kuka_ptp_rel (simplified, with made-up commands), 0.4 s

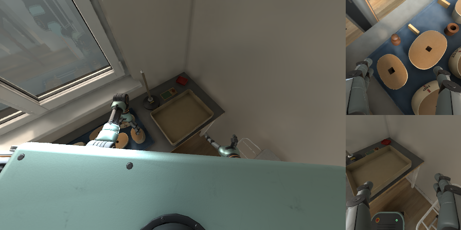R joints -58 5 137 0 -28 95, 302 -241 273, 77 3 -63, 3 -100 -1, 126, tips 0 -75 146, 12 74 147, -12 74 147. L joints 11 12 70 9 -112 -101, 353 329 128, -50 0 -87, 11 99 -6, 126, tips 0 74 145, 12 -74 147, -12 -74 147. Torso joints 916. Base. Head 4 64. Camera 113 5 897, 44 3 -90, 7 -100 0

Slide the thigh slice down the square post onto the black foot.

R: PTP_REL {A1 0.00, A2 -0.08, A3 0.01, A4 0.04, A5 -0.01, A6 -0.12}
L: PTP_REL {A1 0.54, A2 -6.18, A3 -6.98, A4 -25.40, A5 1.47, A6 -21.54}
